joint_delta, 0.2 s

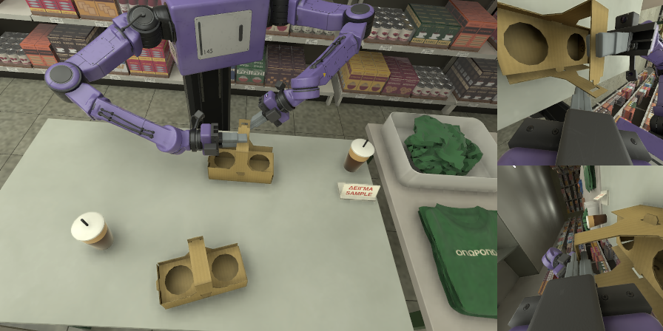R joints 64 67 94 114 21 -29 -25, 501 -80 157, 34 94 0, -2 1 -100, 5. L joints 103 37 73 103 -27 -59 27, 436 -26 139, -22 -67 -71, -48 -56 68, 0. Torso joints 689. Base. Camera 981 -317 767, -51 28 -81, 40 91 7

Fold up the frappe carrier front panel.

R500499499499500499501495 L497492502486505496496500
